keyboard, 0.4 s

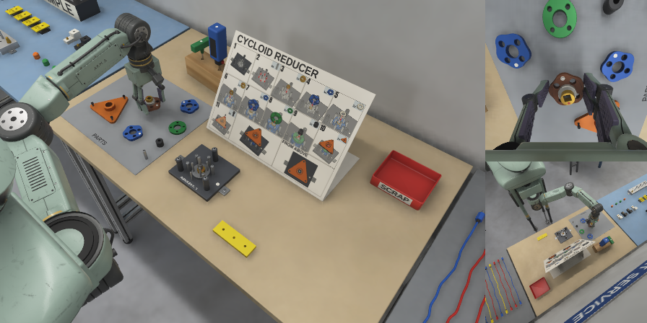R -292 779 887, 0 100 0, -72 0 -69, 57. Base. Camera 831, -1 77 64, 100 2 0

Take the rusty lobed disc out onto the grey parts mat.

> f28 x9
